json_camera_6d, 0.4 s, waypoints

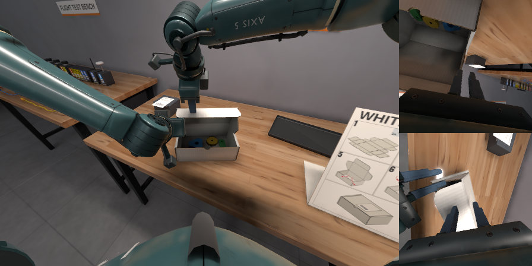R -20 -93 424, 2 43 90, 1 -90 43, 34. L -94 -30 441, 0 -17 99, -100 3 0, 16. Base. Head 1 40. Camera 1215, 0 -77 -64
{"right": {"position": [-0.020, -0.093, 0.424], "rotation": [-1.000, -0.002, 0.028, 0.013, -0.903, 0.430], "gripper": 0.034}, "left": {"position": [-0.094, -0.030, 0.441], "rotation": [0.031, 0.986, 0.165, -1.000, 0.031, 0.001], "gripper": 0.016}, "base": [0.000, 0.000, 0.000], "head": [0.022, 0.700]}

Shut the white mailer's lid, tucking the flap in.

{"right": {"position": [-0.021, -0.092, 0.425], "rotation": [-1.000, 0.000, 0.029, 0.012, -0.902, 0.431], "gripper": 0.035}, "left": {"position": [-0.141, -0.049, 0.482], "rotation": [-0.238, 0.971, -0.012, -0.939, -0.227, 0.258], "gripper": 0.010}, "base": [0.000, 0.000, 0.000], "head": [0.020, 0.699]}
